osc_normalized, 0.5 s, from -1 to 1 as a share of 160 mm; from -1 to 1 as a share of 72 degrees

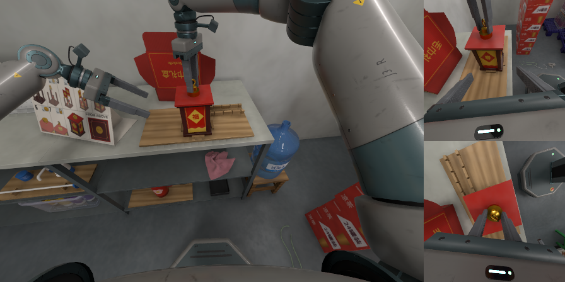R 681 57 1072, 0 0 -100, -92 38 0, 40. L 609 237 1043, 23 -73 -64, -96 -29 0, 128. Base. Camera 135 0 1349, 67 -2 -74, -3 -100 0

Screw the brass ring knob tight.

[-0.001, 0.000, 0.001, -0.001, 0.001, 0.456, 0.37, 0.000, 0.000, 0.000, 0.000, 0.000, 0.000, -1.00, 0.000, 0.000, 0.000]
